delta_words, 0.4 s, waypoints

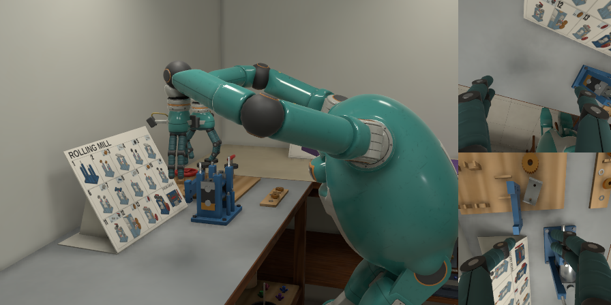R -91 401 1771, 1 100 3, 94 0 -34, 57, tips 0 -40 146, 12 34 147, -12 34 147. L -127 340 1375, 0 100 0, 7 0 100, 126, tips 0 75 145, 12 -74 147, -12 -74 147. Base. Camera 1369, 0 22 98, 100 1 0

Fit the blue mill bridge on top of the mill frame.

R left 12 down 34 away 36 tipnear 1 ccw 1 tipleft 1 close 25t500515499i500487499m500487499 L right 0 B500500500
